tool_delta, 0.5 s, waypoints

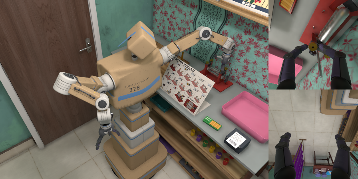R -167 1116 733, 0 100 0, 80 0 60, 126, tips 0 -74 146, 0 74 147. L 702 1181 1444, 1 100 -1, 33 1 94, 31, tips 0 25 146, 0 -23 147. Base. Camera 1345, -1 69 72, 100 2 0

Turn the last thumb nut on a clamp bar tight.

R500500500 L500500500500501432499t500500500i500500500
